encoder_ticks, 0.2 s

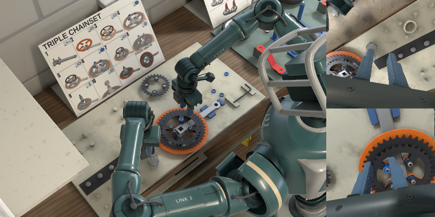R joints 105 6 -115 87 -73 68 -5, 444 25 76, 0 0 -100, -98 18 0, 30. L joints 130 64 -125 120 -74 84 1, 379 286 173, -1 0 -100, 75 66 -1, 25. Torso joints 364. Base. Camera -178 693 1347, 43 -39 -81, -71 -70 -4
3240,2112,740,3042,1214,2821,1995,30,3528,2777,629,3411,1202,3007,2058,25,364,0,0,2048

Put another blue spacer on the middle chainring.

3250,2202,703,3113,1189,2797,2069,30,3528,2778,629,3411,1202,3008,2058,25,364,0,0,2048
